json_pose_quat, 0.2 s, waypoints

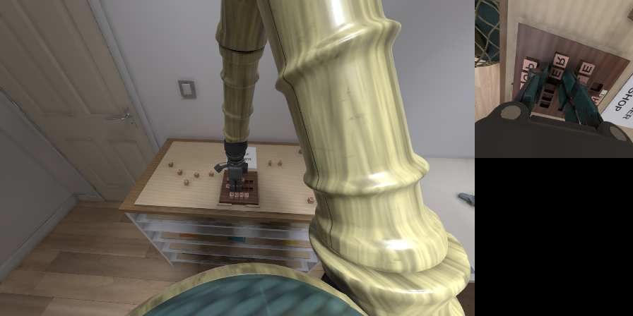R 557 -197 54, -1 0 -100, 90 -43 -1, 30. Head -22 41. Camera 128 -31 621, 70 -28 -66, -37 -93 0
{"arm": {"position": [0.557, -0.197, 0.054], "rotation": [0.003, -0.847, -0.532, 0.002], "gripper": 0.030}, "head": [-0.384, 0.718]}

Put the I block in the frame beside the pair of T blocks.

{"arm": {"position": [0.558, -0.197, 0.062], "rotation": [0.002, -0.847, -0.532, 0.003]}, "head": [-0.381, 0.718]}
